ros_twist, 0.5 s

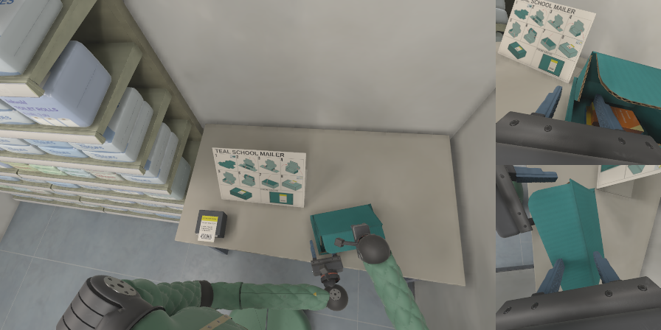R 598 -169 200, 29 24 -93, 73 58 38, 55. L 532 -63 109, 76 61 -22, 63 -78 1, 60. Base. Camera 324 -118 1325, 27 36 -89, 50 -84 -19

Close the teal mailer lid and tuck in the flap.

right_twist: {linear: {x: -0.003, y: -0.002, z: 0.001}, angular: {x: 0.00, y: 0.00, z: 0.00}}
right_gripper: {position: 0.055}
left_twist: {linear: {x: -0.118, y: 0.050, z: 0.068}, angular: {x: -0.14, y: 0.51, z: -0.42}}
left_gripper: {position: 0.060}
cmd_vel: {linear: {x: 0.000, y: 0.000}, angular: {z: 0.000}}
